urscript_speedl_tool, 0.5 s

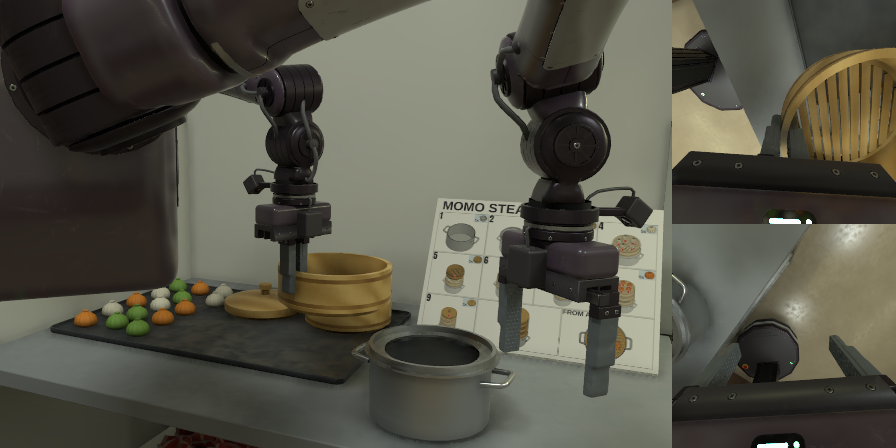R 211 217 574, 0 100 0, 38 0 -93, 110. L -61 226 891, -1 100 0, 71 1 70, 7. Base. Camera 400, 0 15 99, 100 -1 0

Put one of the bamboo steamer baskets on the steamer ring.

speedl(in_tool([0.000, 0.001, 0.000, 0.00, 0.00, 0.00]), a=5) # right
rq_move(0) # right
speedl(in_tool([-0.239, 0.013, -0.008, -0.01, 0.00, 0.06]), a=5) # left
rq_move(254) # left
set_base([0.000, 0.000, 0.000])
